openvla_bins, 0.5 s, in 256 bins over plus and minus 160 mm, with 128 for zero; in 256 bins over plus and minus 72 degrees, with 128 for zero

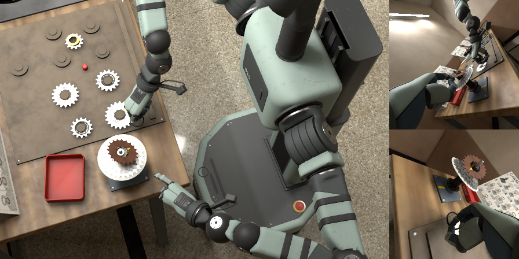R -151 -38 1698, -1 37 93, -68 68 -28, 0, tips 15 32 91, 16 43 92, 6 37 57, -8 35 50. L -67 160 1521, -39 5 92, 69 68 25, 0, tips 27 -65 79, 24 -92 102, 4 -34 54, -8 -32 49. Base. Camera 2453, 1 -37 -93

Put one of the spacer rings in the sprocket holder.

94 116 140 128 128 128 0 128 128 128 128 127 127 128 128 128 128 128 128 128 128 128 128 128 128 0 128 128 128 128 128 128 128 128 128 128 128 128 128 128 128
